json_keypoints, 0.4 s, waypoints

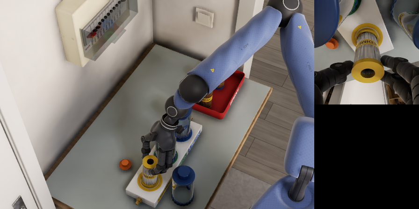R 512 178 1024, 1 39 -92, -100 5 1, 45, tips 0 -33 175, 15 34 178, -15 33 177. Camera -287 648 2472, 54 -34 -77, -55 -84 -1
{"arm": {"points": [510.0, 130.8, 1134.2, 544.0, 176.5, 1023.7, 479.4, 179.8, 1024.1], "thumb": [0.0, -33.5, 175.2], "index": [15.2, 34.3, 177.7], "middle": [-15.2, 33.1, 177.0]}}

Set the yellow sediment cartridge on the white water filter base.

{"arm": {"points": [510.0, 131.3, 1122.4, 536.1, 177.0, 1011.7, 486.1, 179.5, 1012.3], "thumb": [0.0, -3.4, 164.4], "index": [15.2, 8.3, 169.8], "middle": [-15.2, 9.3, 170.1]}}
